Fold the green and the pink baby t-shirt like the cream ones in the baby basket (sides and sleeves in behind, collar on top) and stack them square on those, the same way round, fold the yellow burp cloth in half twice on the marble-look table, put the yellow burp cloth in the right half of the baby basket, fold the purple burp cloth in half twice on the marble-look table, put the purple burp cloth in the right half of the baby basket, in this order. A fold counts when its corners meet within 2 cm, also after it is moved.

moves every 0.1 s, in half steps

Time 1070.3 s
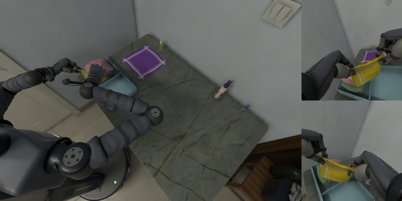C563 R422657369473583548525458587000t515538625i517553626m507545563r490542556l478542551e502644301 L396657377548583527475543413000t512463626i516447626m506455564r490457556l478458551e291664347

B504500424
B505500427
B505500432
B504500437
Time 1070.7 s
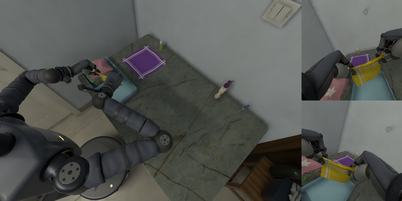C563 R448657358484583553544458579000t515538625i517553626m507545563r490542556l478542551e511644273 L424657371553583516457543421000t512463626i516447626m506455564r490457556l478458551e316664366

B503500442
B503500449
B503500456
B502500464
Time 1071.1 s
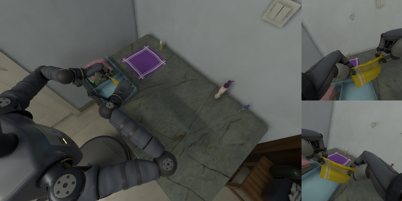C563 R464657347492583555555458572000t515538625i517553626m507545563r490542556l478542551e513644252 L442657364555583508445543428000t512463626i516447626m506455564r490457556l478458551e336664376

R499500502 B502500471
L497498500 B501500479
B501500487
R497498500500498500500 L496500502
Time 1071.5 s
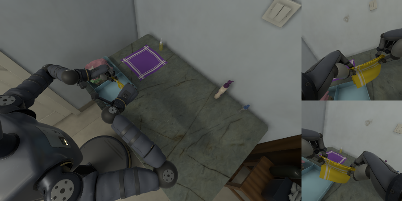C563 R469657343495583555559458569000t515538625i517553626m507545563r490542556l478542551e513644243 L449657360555583505441543431000t513463626i516447626m506455564r490457556l478458551e345664379

hold
R499500502
hold
hold
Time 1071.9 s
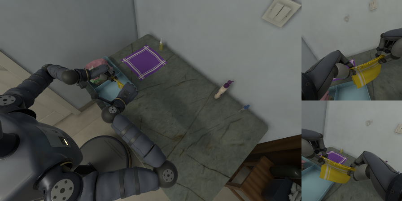C563 R469657343495583555559458569000t515538625i517553626m507545563r490542556l478542551e513644243 L448657361555583505441543431000t513463626i516447626m506455564r490457556l478458551e344664379

R500500500
R497500503 L499500504
R495500509 L497500510
R493500515500502500500 L491500516500502500500
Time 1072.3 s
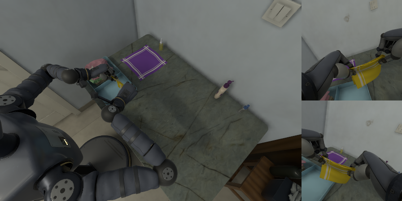C563 R468657345495583555559458569000t515538625i517553626m507545563r490542556l478542551e513644245 L448657362555583504441543431000t513463626i516447626m506455564r490457556l478458551e343663379

R490500521 L490500521
R488502524501502498500 L491502526501502498500
R489502525501504498500 L490504528501504498500
R487504525500504500500 L490504528500504500500
